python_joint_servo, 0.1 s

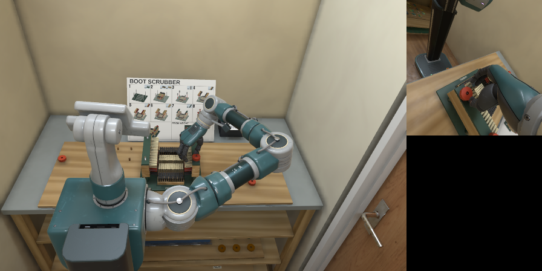R joints 109 63 -112 97 135 -84 -91, 443 -221 158, 0 0 -100, -50 86 0, 34, tips 9 25 123, 23 75 125, 6 74 125, -10 41 65, -22 39 59. Torso joints 682. Base. Camera -424 -152 996, 76 -10 -64, -7 -100 7
arm.servo_j([1.908, 1.091, -1.949, 1.699, 2.362, -1.465, -1.595])
arm.gripper.move(0.034)
arm.move_thumb(0.009, 0.025, 0.123)
arm.move_index(0.023, 0.075, 0.125)
arm.move_middle(0.006, 0.074, 0.125)
arm.move_ring(-0.010, 0.041, 0.065)
arm.move_little(-0.022, 0.039, 0.059)
torso.move(0.682)
base.move(0.000, 0.000, 0.000)

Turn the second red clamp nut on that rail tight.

arm.servo_j([1.920, 1.162, -1.945, 1.773, 2.340, -1.476, -1.576])
arm.gripper.move(0.041)
arm.move_thumb(0.013, 0.017, 0.125)
arm.move_middle(0.006, 0.075, 0.125)
arm.move_ring(-0.010, 0.041, 0.066)
arm.move_little(-0.021, 0.039, 0.059)
base.move(0.000, 0.000, -0.001)
